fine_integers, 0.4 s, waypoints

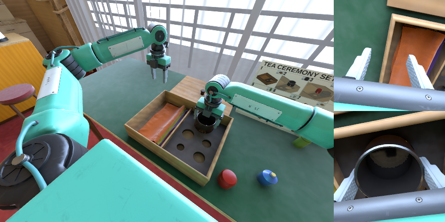R 550 99 62, 1 -1 -100, -1 -100 1, 96. L 576 397 189, 0 0 -100, -1 -100 0, 60. Base. Camera 123 47 532, 58 39 -72, 55 -83 0
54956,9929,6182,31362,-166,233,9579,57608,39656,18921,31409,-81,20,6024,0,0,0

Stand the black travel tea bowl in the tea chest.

54917,9951,5266,31370,-165,230,8774,57613,39630,18932,31422,-82,23,6024,1,11,-5
